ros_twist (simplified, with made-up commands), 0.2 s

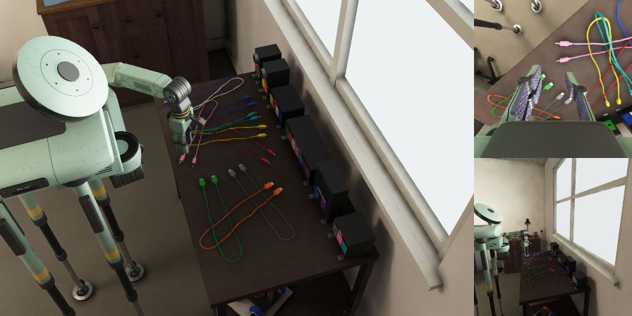R 451 81 152, 0 -1 -100, 64 77 -1, 44. Base. Camera 276 -1103 1483, 19 61 -77, 95 -33 -3

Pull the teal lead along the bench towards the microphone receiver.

twist: {linear: {x: 0.029, y: 0.217, z: -0.049}, angular: {x: 0.00, y: 0.00, z: 1.36}}
gripper: {position: 0.044}
cmd_vel: {linear: {x: 0.000, y: 0.000}, angular: {z: 0.00}}
